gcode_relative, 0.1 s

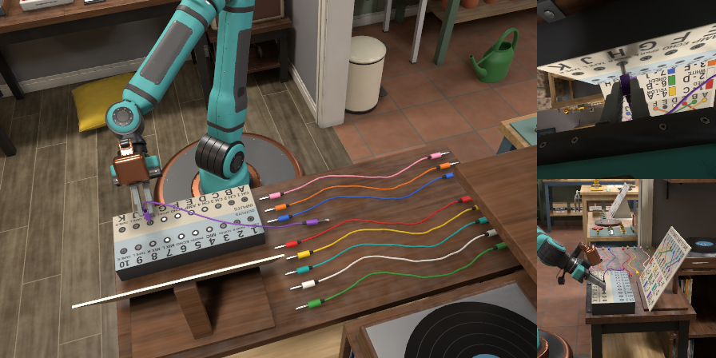R 496 -93 890, 77 26 -58, -31 95 0, 12. Camera 1148 280 1726, -67 -7 -74, -5 100 -6

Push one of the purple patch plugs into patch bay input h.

G91 G1 X0.2 Y0.1 Z-3.9 A0.0 B0.0 C0.0 S0.0
